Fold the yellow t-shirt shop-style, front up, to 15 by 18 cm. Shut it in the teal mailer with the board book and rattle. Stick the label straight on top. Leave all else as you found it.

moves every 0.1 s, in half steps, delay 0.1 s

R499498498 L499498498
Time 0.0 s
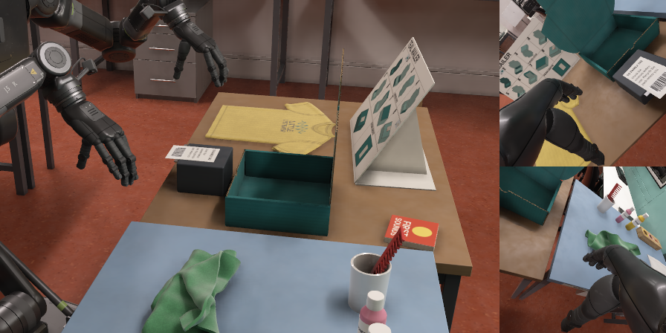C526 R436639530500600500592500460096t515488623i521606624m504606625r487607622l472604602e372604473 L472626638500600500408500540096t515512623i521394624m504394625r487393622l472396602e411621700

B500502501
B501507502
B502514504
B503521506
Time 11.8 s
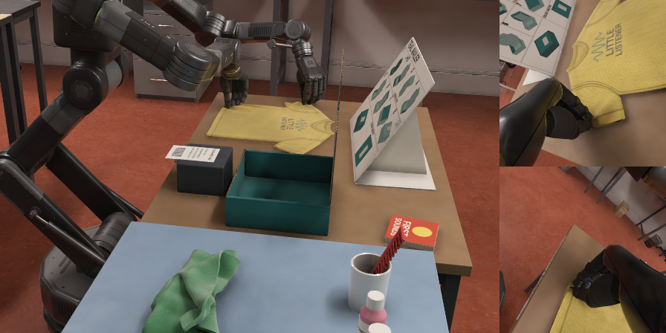C526 R489673724500600500519500598000t514536626i521549625m504550626r487548622l473551610e466615626 L549673734500600500460500591000t515462626i521452625m504452626r487451622l472449610e472631787

Rt505539481i497480490m501490494 Lt505462479i497518491m502510494
Rt507542477i497477488m501488494 Lt506458475i497522489m502512493
R499504498 L497504500i498523488
Rt506536478i497476487 L497504500t507464478
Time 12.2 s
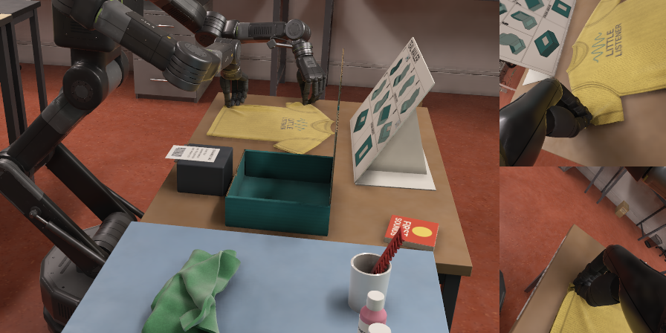C526 R489673725500600501519500598000t514543623i521550625m504548624r487547622l473548609e466615626 L550673734500600500460500591000t513454623i522451625m503454625r487453622l473451609e472631787

Rt507530481m501491495
R499502498
L497506500
R499504498
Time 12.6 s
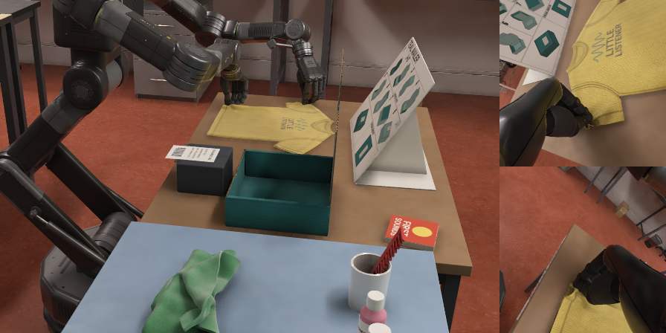C526 R489674725500600501519499598000t514549621i522547624m505547624r487547622l473548609e466615626 L550673734500600500460500591000t513453623i522453625m503454625r487453622l473451609e472631787

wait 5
L497504500
hold
hold
R497498497 L497498500498500501500
R497492497500502500500 L496490498497500500500
R497482497502502499500 L497478497497500500500
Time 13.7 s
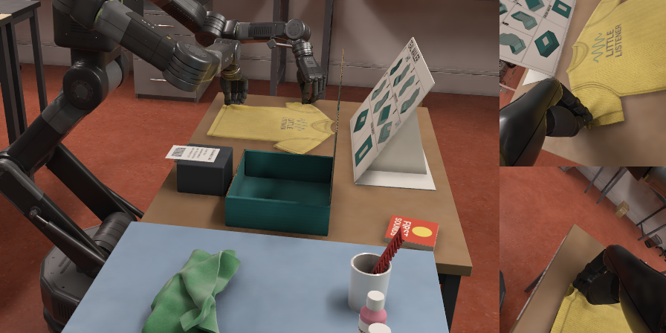C526 R489673724500600500519500598000t514549621i522547624m505547624r487547622l473548609e466615626 L549673734500600500460500591000t513452623i522453625m503454625r487453622l473451609e472631787

R496474498504502499500 L496466495496500498500
R496470498506500498500 L496458495495500497500
R495470497506500498500 L495458494493500498500
R497472497506500498500 L495458494
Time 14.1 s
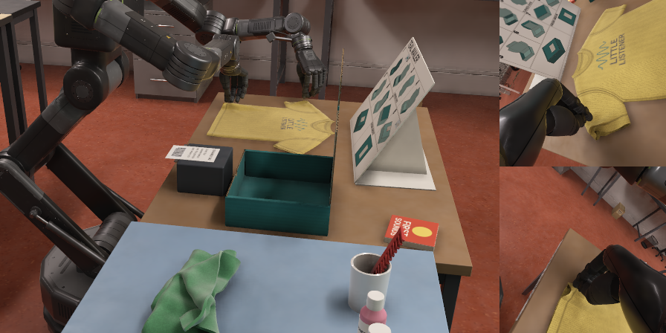C526 R489669724501600503520496598000t514549621i522547624m505547624r487547622l473548609e466614624 L549666733502600496460504591000t513448621i522453625m503454624r487453622l473451609e472631788

R497474497506500498500 L495458494496500498500
R497474497507500499500 L494458492496500498500t502509504i499497501m501495501r500496500l500496500
R496474498t504517492i498490495m500497498r500504500l500503500 L494460492496500498500
R496478498504500499500l500504500 L495460491496500498500t502509503
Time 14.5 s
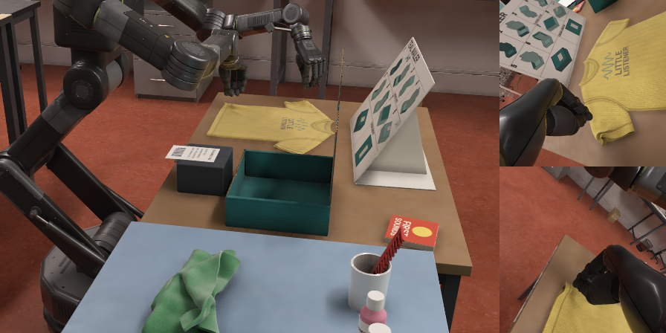C526 R488663724502600508520492598000t514549621i522547624m505547624r487547622l473548609e465613621 L548658732503600493460507591000t513449622i522450626m503453625r488452622l473450609e472630790

R497480497506500498500t504516492 L497466493496500498500t502506502i499501499
R497484497t503513493i499489496m499497499 L497472493t501503500i500504499m500499501
R497488497503500500500t502509494i500491496m499498499 L495478494497500500500t501500498i500505498m500499500
Rt501503497i500494498m499500501 L496486495t500503499i500503499
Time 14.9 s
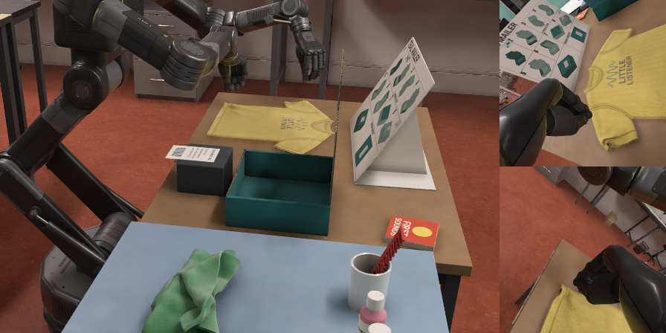C526 R488660724502599511520489597000t514549621i522550626m504548624r487551622l473552609e465612619 L548652731504600491460510591000t514449622i522448626m504452625r487449622l473448609e473628790

Rt500493501i500501500m499503502 Lt499506501i500501500m499497501
Ri500502501 Lt499505500
Rt499495501m499504502 Lm499497502
R497498500502500499500i500501500 Li501500500
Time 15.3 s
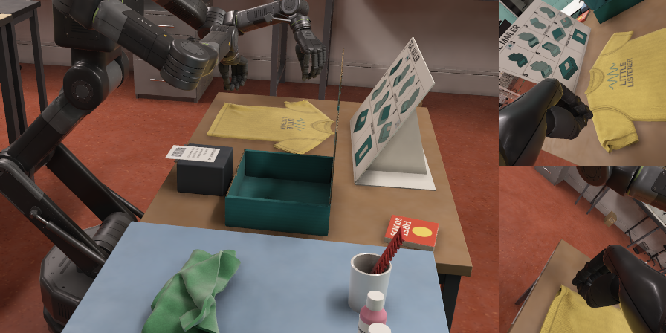C526 R488660724502599511520489597000t514547621i523550626m503547624r487551622l473552609e465612619 L548651730504599490460511591000t514451620i523449626m503453624r487449622l473448609e473628790

Rt499496500 Lt498505501i501499500
Lm499496502
R499500496t500495501i501505502m500503501r500502500l499503500 L499500498t498508501i501496501m499493502r500497500l499497500
R499500493498500501500t500485502i503518504m499512502r499512501l498511501 L500504497503502500500t497520503i502486503m498484504r500491500l498489501
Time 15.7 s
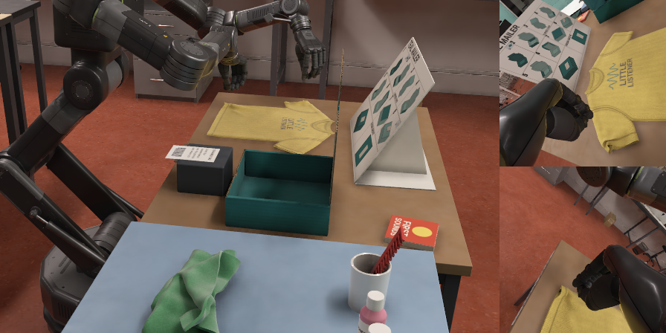C526 R488660724503599512520488597000t512543621i522548625m502551626r487551622l473552609e465612619 L548651730504599490460511591000t514452620i524449626m503453624r487449622l473447609e473628790

R499502493496500501500t501474502i502527504m498524502r500523500l498523501 L502510496t497532503i501475503m497473504r500481501l499478501
R501504492496498501500t501474501i502528501m499524500l500524500 L506514495503502500500t499530501i500475501m500474500r500478500l500479500
R500506490496498501500i500520500m501516499r501511499 L506518495504502502500t501519500i499481500m501484499r499483500
R501506489496498501500t501492500i498511498m500508498r501506499l502509499 L506520495506504501500i498490499m502491499r500493499l501490499
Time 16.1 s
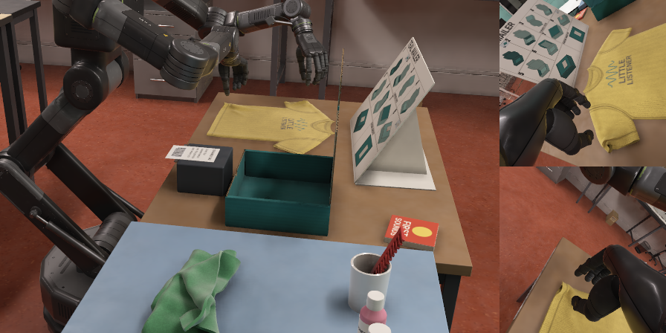C526 R489661722502600509519491598040t513518623i525573629m501574628r487572622l471576610e465612619 L549654730503600492461509592042t512482623i525424628m501425627r487429622l471426610e474628789

R501508489496498501500t501498501i497504498m502503499r500506500 L503522495506504501500t502502501i498498498m502498499r500494499
R501508489496498501500t501500501 L503522495i498501498m501499499
R500510490494500499500i499499498r500503500 L502522496503502500500t501499501i498502498
R499510493494500499500m501500499 L500522497506504501500
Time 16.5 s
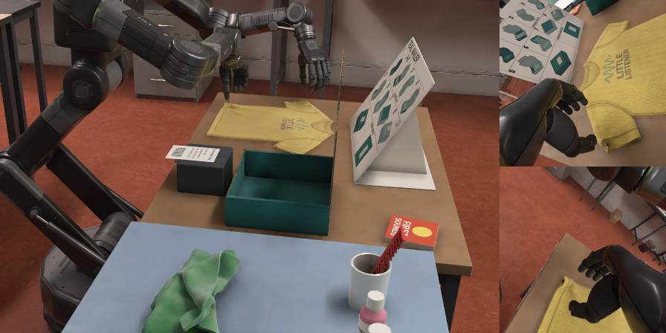C526 R489663720501600506518494598050t514514624i522579627m503579626r487579622l473581610e465611619 L550659729502600495463506593051t514487623i523420626m503421626r487421621l472419610e475628787

R498512494496500501500 L500522497t501499501
R498514494497500503500t501501501i499500500 L500522497503500500500
R498516494 L497524497503500500500t501499501i499501500m501501500
R496516495497498500500 L497522497503500500500
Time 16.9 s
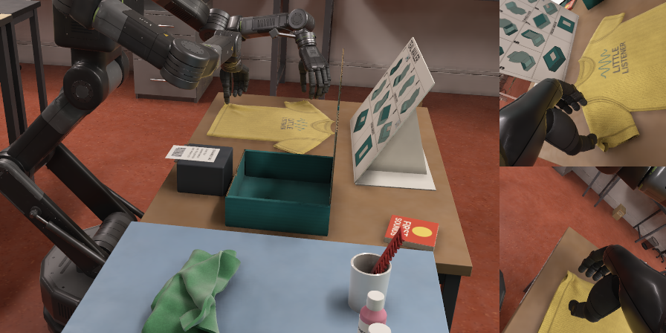C526 R489666719500600503518497598049t514514624i521579626m504579625r488579622l473581610e465612619 L551664729501600497464503593050t514486624i522421626m503421626r487421621l472419610e475628785

R498516494 L497522497503500500500
R497516497497500500500 L497522497503500500500
R499514498 L497518500
R499512498 L497514500501500502500
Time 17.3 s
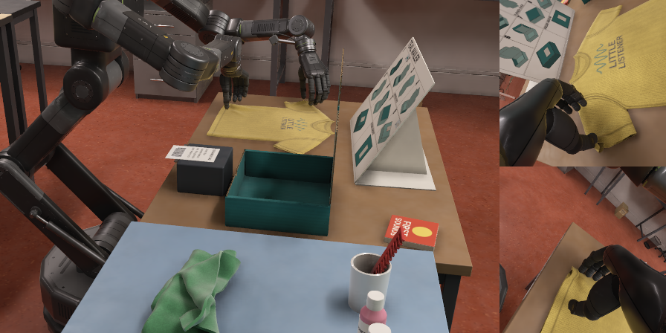C526 R489670718500600501518499598049t515515625i521579626m504579625r488579622l473581610e465613619 L551669729501600499465501593048t515485624i521422626m504422626r487421621l472419610e475629784

R499508498 L497508500
hold
hold
hold
R497500500497500500500 L499500498
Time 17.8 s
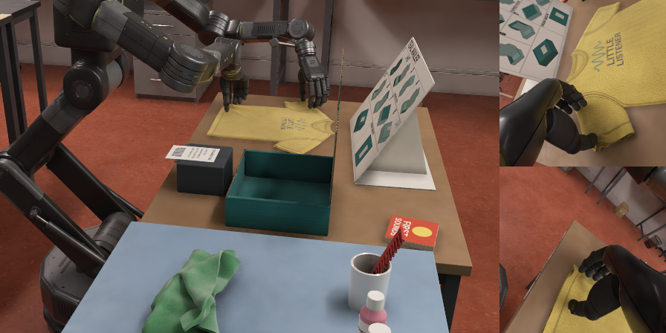C526 R489671718500600501518499598049t515515625i521579626m504579625r488579622l473581610e464614620 L550671729500600500465500593048t515485624i521422626m504422626r487421621l472419610e475630783

R497504500 L499504498502500499500
R499508498 L499508498
R499510498 L499510498
R499506498 L499506498
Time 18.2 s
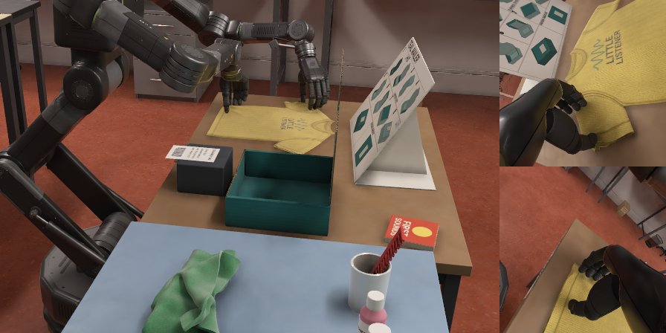C526 R489673718500600499518501598049t515515625i521579626m504579625r488579622l473581610e464614620 L551673729500600500465500594048t515485624i521422626m504422626r487421621l472419610e474630783

R499498498 L499498498
Rm501500500 L497498500t501499500m500499500
R499498498
hold
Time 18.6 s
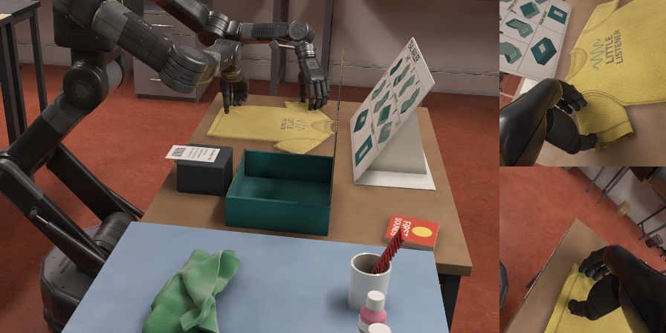C526 R489673718500600500518500598049t515515625i521578626m504579625r488579622l473581610e464615621 L551673729500600500465500594048t515485624i521422626m504422626r487421621l472419610e475630783

Lt501499500
hold
Ri500500499 Li500500499m499500499
R497500500
R497502500 L499500498
Rm499500500 L499502498
R499502498i500500501 Li500500501m501500501
L497502500
R499504498
Lt501499500
L499504498
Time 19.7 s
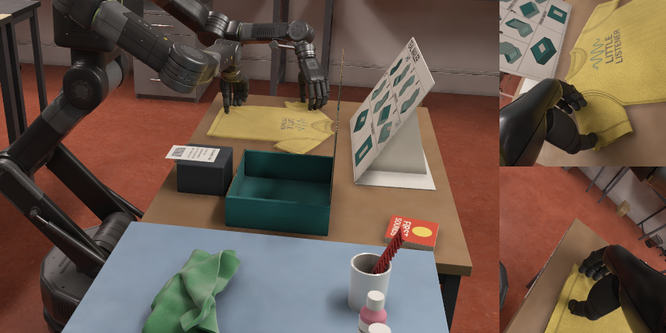C526 R489673718500600500518500598048t515515625i521578625m504578625r488579622l473581610e464615621 L551673729501600500465500593048t515485624i521422626m504422625r487421621l472419610e474630783

Rt501501500m500500501
hold
Ri501501500
Rt501504500i500496500m500497500r500497500l500499500 Lt500496500i500504500m500503500r500503500l500502500
Rt500505500i500495500m500495500r500495500l500497500 Lt500495500i500506500m500505500r500505500l500504500
Rt500505500i500495500m500495500r500495500 Lm500505500
R497504497t500505500i500495500m500495500r500495500l500497500 Lt500495500i500506500m500505500r500505500l500504500
Rt500505500i500494500m500495500r500495500l500497500 Li500506500m500505500r500504500l500504500
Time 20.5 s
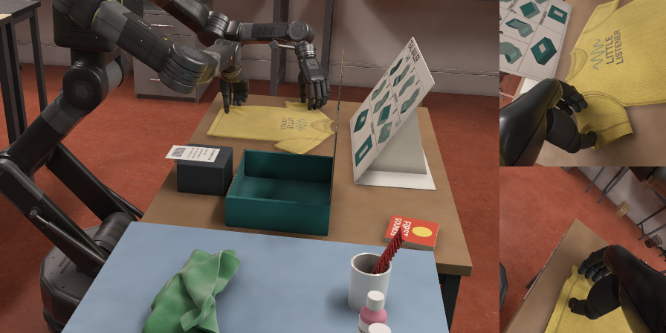C526 R489673718500600500518500598041t515518625i521574626m504574625r488574622l473579610e464615621 L551673729501600500464500593041t515482624i521427626m504426625r487425621l472422610e475630783

Rt500505500m500495500r500495500 Lt500496500i500506500m500505500r500504500l500504500
Rt500505500i500494500m500495500r500495500l500497500 L497502500t500495500i500507500m500505500r500504500l500504500
R499502498t500505500i500494500m500495500r500495500l500497500 Lt500495500i500507500m500505500r500504500l501505500
Rt500506500i500494500m500495500r500495500l500497500 L497504500t500495500i500507500m500505500r500504500l501505500
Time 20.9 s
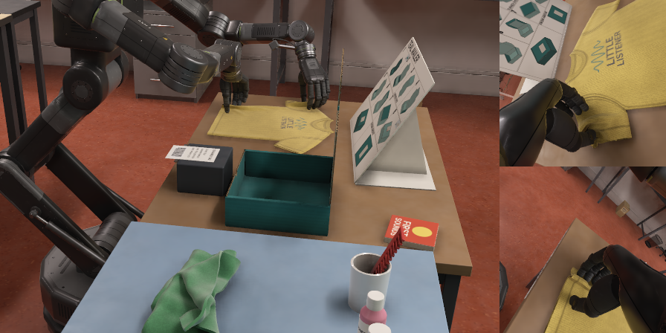C526 R489673718500600500518500598032t515522625i521569626m504568625r488569622l473576610e464615621 L551673729501600500464500593032t515479625i521433626m504432625r487430621l472427610e475630783

Rt500506500i500494500m500495500r500495500l500496500 Lt500495500i500507500m500505500r500504500l500505500
R497504500t500506500i500494500m500495500r500495500 Lt500494500i500507500m500505500r500504500l500505500
Rt500506500i500494500m500495500r500495500l500496500 Lt501494500i500507499m500505500r500504500l500505500
R497504497t500506500i500494500m500495500r500495500l500495500 Lt501494500i500508499m500505500r500504500l500506500
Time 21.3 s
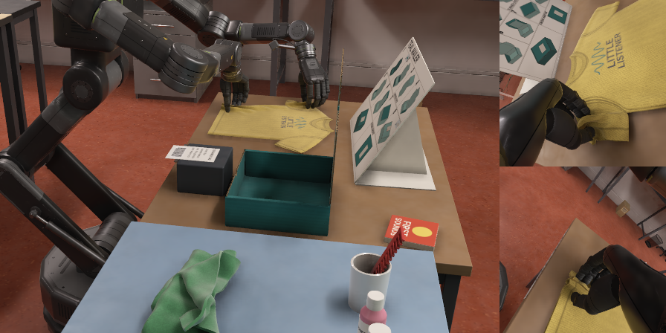C526 R489673718500600500518500598019t515528625i521561626m504562625r488563622l472571610e464615621 L551673729501600500464500593020t514474625i521441626m504438625r487435621l472433610e475630783

R497504497t500506500i500494500m500495500r500495500l500495500 Lt501494500i500507500m500505500r500504500l500506500
Rt500507500i500494500m500495500r500495500l500494500 Lt500494500i500506500m500505500r500504500l500506500
Rt500507499i500493499m500495500r500495500l500494500 Lt500493500i500506499m500505500r500504500l500506500
Rt501508499i500493499m500495500r500494500l500494500 Lt500493500m500505500r500504500l500506500
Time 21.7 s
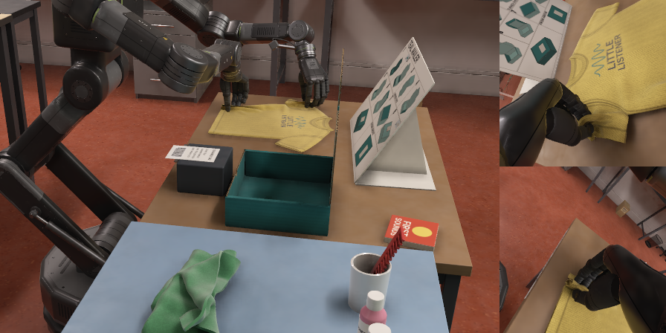C526 R489673718500600500518500598008t514533625i521555626m504556625r488557622l472566610e464615621 L551673729501600500464500593008t515469625i521448626m504444625r487439621l472440610e475630783

R499504498t501508499i500493498m500494500r500494500l500494500 Li500504499m500505500r500504500l500506500
Rt501503499m500494499r500494500l500494499 Lt501497499m500506500r500504500l500506500
Rt501505499i500497499l500493499 Lt501495498i500502499m500504499r500505500l501506499
Rt501510497i499494498m501497498l500491500 L498504501t501488497i499504498m500502498r500509500
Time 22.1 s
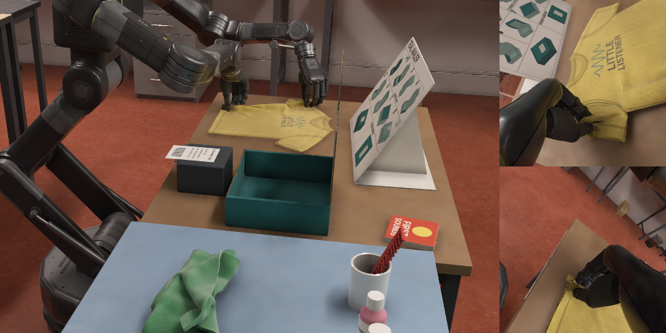C526 R489673718500600500518500598001t514535626i522551626m503552626r488550622l472558610e464615621 L551673729501600500464500593003t514467626i521450625m504449626r487444621l472447610e475630783

Rt502515496i499492497m501497498 Lt501484496i499506498m500502498
Rt502517495i499491497 Lt502482495i499508497
Rm500496498
R499502498
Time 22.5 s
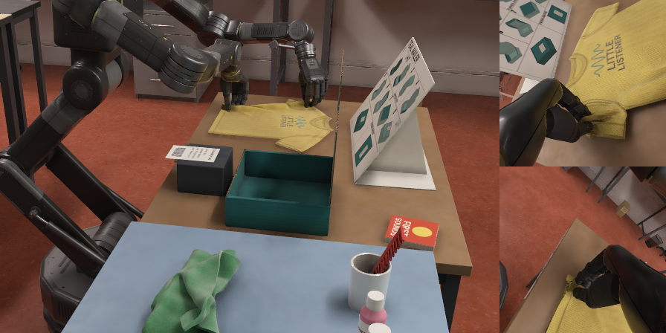C526 R489673718500600500518500598001t514536625i522551626m504551626r488548622l472550610e464615621 L551673729501600500464500593001t514465625i521449626m504449626r487453621l473451609e474630783

hold
R499504498
hold
hold
L499504498
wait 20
R499498498 L496496498
R499490498503500500500 L496490498498500501500
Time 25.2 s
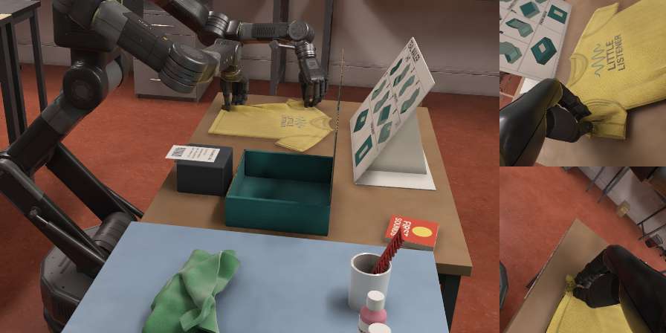C526 R489673718500600500518500598000t514536625i522551626m504551626r488548622l472549610e464615621 L551673729500600500464500593001t515465625i522450626m504449626r487453621l473451609e475630783

R497482500504500499500 L497480497496500501500m500504498
R496476501504500499500 L497470497494500499500
R496474501506500498500 L495462497496500498500
R494472499507500499500 L495462497496500498500
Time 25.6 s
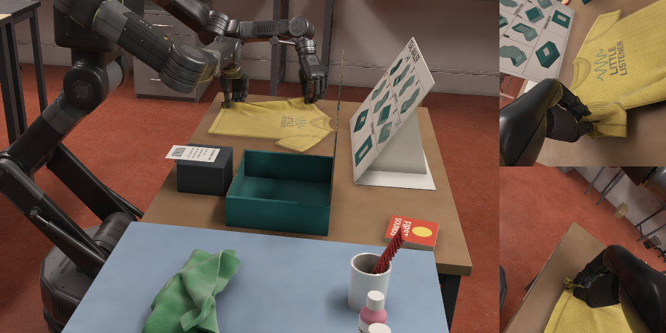C526 R489670719500600502518498598000t514536625i522551626m503551626r488548622l472549610e464614620 L550669728500600498464502593001t515465625i522449626m504449626r487453621l473451609e475630783

R496474498507500499500 L496464495496500498500
R497474500507500499500 L496464495495500497500
R496476501506500498500 L496462495493500498500
R496476501506500498500 L496464495494500499500
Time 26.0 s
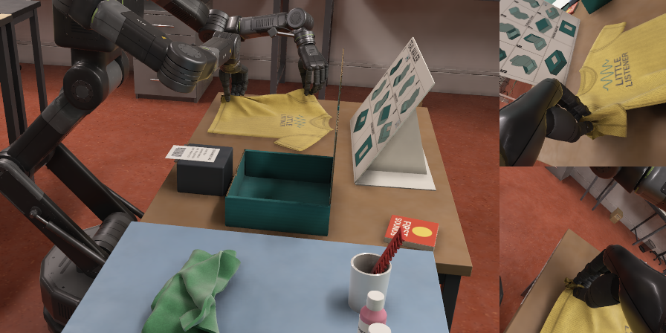C526 R489664719501600507518493598000t514536625i522551626m503551626r488548622l472549610e464613617 L550661727502600494464506593001t515465625i522449626m504449626r487453621l473451609e475629785

R496478501507500499500 L495464494496500498500
R496480501 L495468494496500498500
R496484501504500499500 L496474495
R497488500 L497480497497500500500
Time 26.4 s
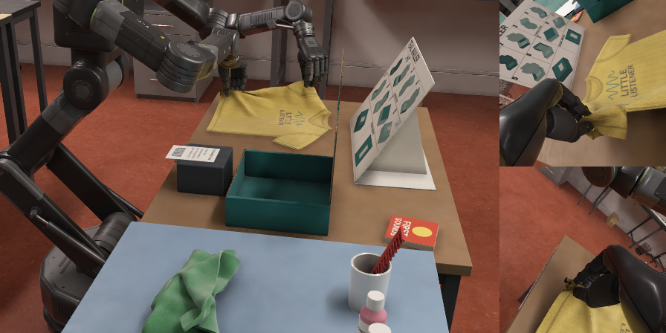C526 R488660719502599511518489598000t514536625i522551626m503551626r488548622l472549610e463612616 L549655726503600491465509593001t515465625i522449626m504449626r487453621l473451609e475628786

R497494500
hold
hold
hold
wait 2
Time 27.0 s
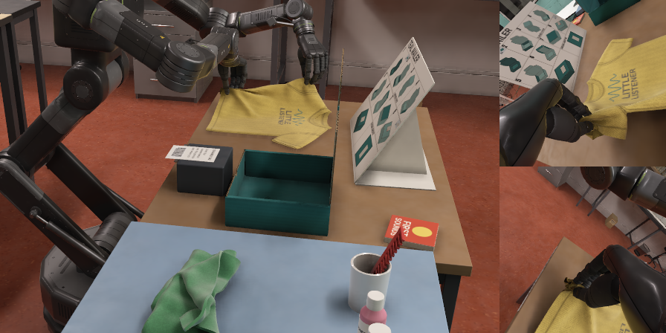C526 R488660720502599512518488598000t514536625i522551626m503551626r488548622l472549610e463612615 L549653726503599490465510593001t515465625i522449626m504449626r487453621l473451609e475628786

R497490500503500500500 L497486500
R497482503504500499500 L497472500499500498500
R498474504506500498500 L497458500
R498470507506500498500 L496452498496502498500
R498462510506500498500 L496444501
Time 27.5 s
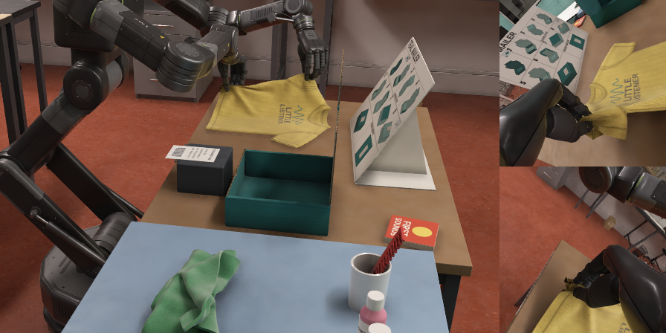C526 R488657720502599514517485597000t514536625i522551626m503551626r488548622l472549610e463612615 L549649726504599490465511593001t515465625i522449626m504449626r487453621l473451609e476627787

R496458511507500499500 L496440501496502498500
R494456512507500499500 L496438501
R496458514507500499500 L496440501496500498500
R496456514509500498500 L496438501496502498500
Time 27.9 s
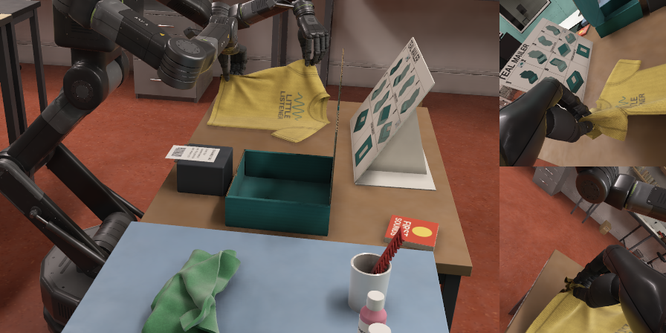C526 R488649723503598519518481597000t514536625i522551626m503551626r488548622l472549610e464610615 L549637726505599487466514593001t515465625i522449626m504449626r487453621l473451609e478623788

R496454514509500498500e508484501 L494438502496502498500
R498454514509500498500 L494438502496502498500
R497454515509500498500 L494440502
R495452517509500498500 L494438502496500498500
